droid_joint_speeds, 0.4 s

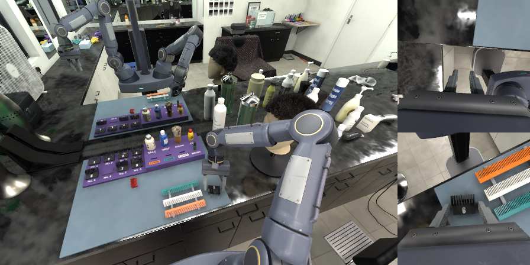R joints 30 45 38 101 -36 73 -129, 386 -195 27, -40 15 -91, 36 93 0, 64. L joints -86 23 -136 107 3 74 -51, 263 418 243, 0 0 -100, 0 -100 0, 25. Torso joints 582. Base. Camera 52 -25 682, 71 -22 -67, -29 -96 0

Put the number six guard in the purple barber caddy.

[0.00, 0.00, 0.00, 0.00, 0.00, 0.00, 0.00, 0.61, 0.00, 0.00, 0.00, 0.00, 0.00, 0.00, 0.00, 0.77, 0.000, 0.000, 0.000, 0.000]
